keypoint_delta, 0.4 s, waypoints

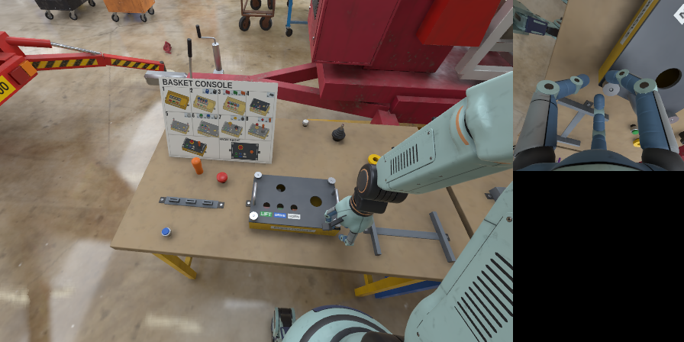R 250 623 230, 0 100 0, 7 0 100, 32, tips 0 -24 146, 23 7 147, -20 13 146. Base. Camera 701, 0 82 57, 100 0 0

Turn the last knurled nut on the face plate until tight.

R494500529501499506500499497t500500500i495506499m500498500 B501500500
